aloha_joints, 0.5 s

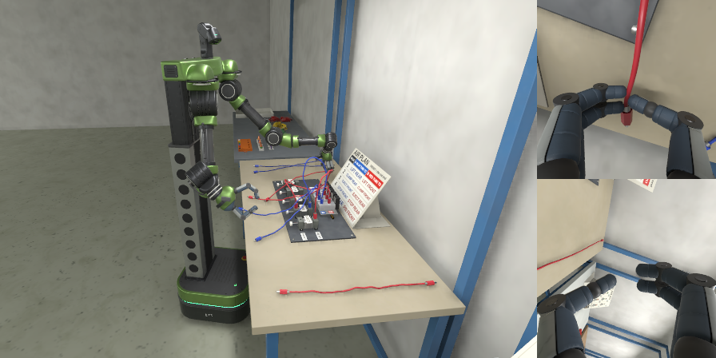R joints 75 13 115 40 -101 -80, 403 -612 281, 97 18 -16, 8 42 91, 24, tips 0 -21 130, 12 20 130, -12 20 131. L joints 2 38 57 -32 -104 -67, 682 285 48, 13 -6 -99, -47 87 -12, 2, tips 0 11 129, 12 -8 131, -12 -10 131. Torso joints 661. Base. Camera 591 -1569 804, -14 90 -40, 99 16 0
[0.030, 0.662, 0.986, -0.565, -1.823, -1.168, 0.02, 0.000, 0.011, 0.129, 0.012, -0.008, 0.131, -0.012, -0.010, 0.131, 1.305, 0.224, 2.000, 0.706, -1.756, -1.400, 0.19, 0.000, -0.021, 0.130, 0.012, 0.020, 0.130, -0.012, 0.020, 0.131, 0.661, 0.000, 0.000, 0.000]

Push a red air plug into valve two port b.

[0.121, 0.557, 1.330, -0.218, -1.880, -1.137, 0.00, 0.000, 0.007, 0.127, 0.012, -0.004, 0.129, -0.012, -0.007, 0.129, 1.305, 0.224, 1.999, 0.705, -1.756, -1.400, 0.19, 0.000, -0.022, 0.129, 0.012, 0.020, 0.130, -0.012, 0.020, 0.130, 0.661, 0.000, 0.000, 0.000]
